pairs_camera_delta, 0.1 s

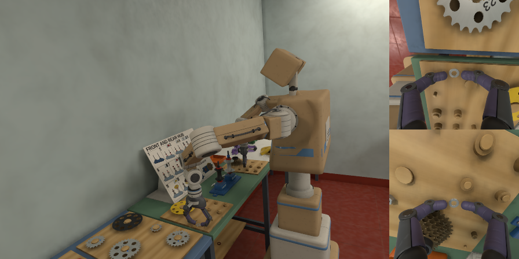R 348 255 1646, 11 97 20, -27 22 -94, 24, tips 0 -21 130, 0 20 130. L 17 418 1039, 11 97 21, -88 -1 48, 24, tips 0 21 130, 0 -20 130. Base. Camera 1426, -11 -97 -20

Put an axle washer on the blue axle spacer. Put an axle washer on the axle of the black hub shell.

R: position x=+0 y=+1 z=+0 grip=-8 thumb thumb_x=+0 thumb_y=+5 thumb_z=+1 index index_x=+0 index_y=-4 index_z=+1 | L: position x=+0 y=+0 z=+0 grip=-9 thumb thumb_x=+0 thumb_y=-5 thumb_z=+0 index index_x=+0 index_y=+5 index_z=+0 | base forward=+0 left=+0 turn_left=+0.0
